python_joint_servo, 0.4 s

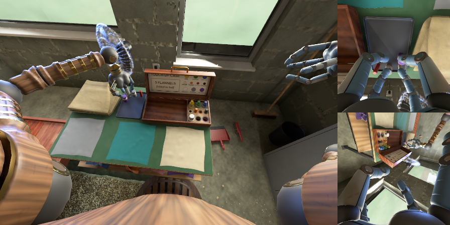R joints 69 57 -37 87 106 -115 -22, 609 -503 1243, 17 81 -56, 67 33 67, 40, tips 0 -30 179, 146 0 157, 0 30 179, -146 0 157. L joints 59 80 -99 102 79 -83 -2, 666 335 951, -1 -1 -100, -70 71 0, 43, tips 0 31 179, 31 0 179, 0 -31 179, -31 0 179. Torso joints 399. Camera 104 2 1630, 53 4 -85, 7 -100 0
right.servo_j([1.205, 1.001, -0.643, 1.513, 1.858, -2.010, -0.384])
right.gripper.move(0.040)
right.move_thumb(0.000, -0.030, 0.179)
right.move_index(0.146, 0.000, 0.157)
right.move_middle(0.000, 0.030, 0.179)
right.move_ring(-0.146, 0.000, 0.157)
left.servo_j([1.028, 1.390, -1.727, 1.772, 1.373, -1.449, -0.027])
left.gripper.move(0.043)
left.move_thumb(0.000, 0.031, 0.179)
left.move_index(0.031, 0.000, 0.179)
left.move_middle(0.000, -0.031, 0.179)
left.move_ring(-0.031, 0.000, 0.179)
torso.move(0.399)

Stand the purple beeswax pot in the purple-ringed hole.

right.move_index(0.146, 0.000, 0.158)
right.move_ring(-0.146, 0.000, 0.158)
left.servo_j([1.040, 1.359, -1.753, 1.689, 1.342, -1.414, -0.110])
left.move_middle(0.000, -0.032, 0.179)
